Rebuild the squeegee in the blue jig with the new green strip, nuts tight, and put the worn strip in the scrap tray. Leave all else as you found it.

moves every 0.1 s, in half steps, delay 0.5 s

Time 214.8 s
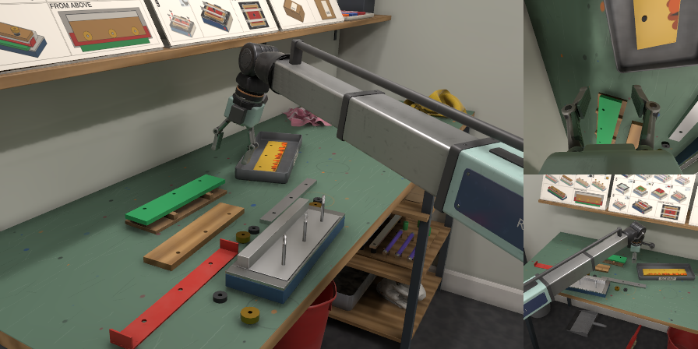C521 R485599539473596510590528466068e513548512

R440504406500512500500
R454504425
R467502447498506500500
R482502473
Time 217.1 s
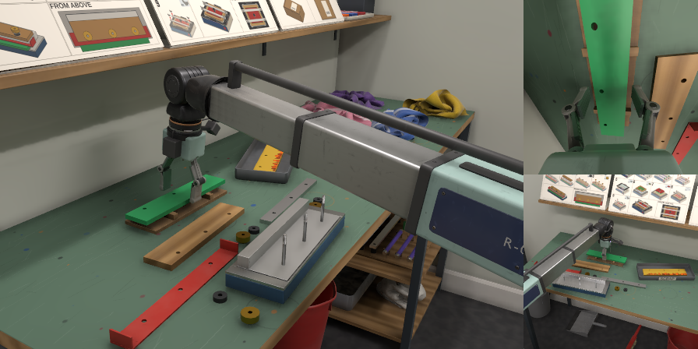C521 R461608501492600505586510450068e483554481

hold
R500500500
hold
hold
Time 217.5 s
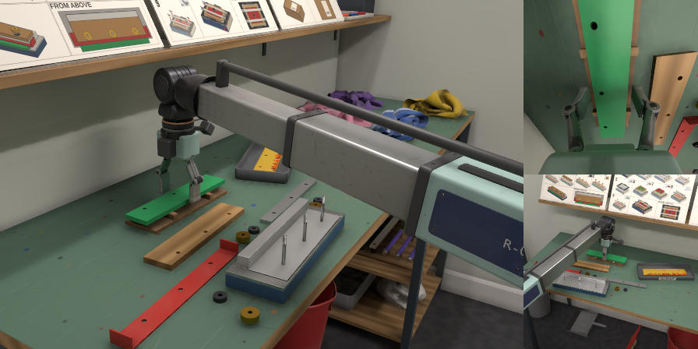C521 R460609501499600500586501449068e478554483

hold
R500500500500500500491
hold
hold
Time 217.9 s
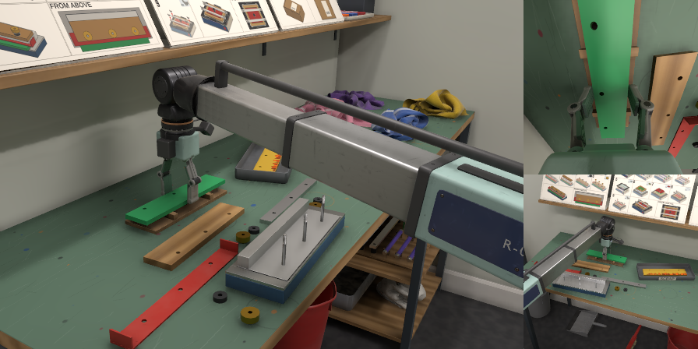C521 R460609501500600500586500449054e478555484

R500496500507500513500
R502492498513500522500
R504486497516500527500
R504480497515500525500
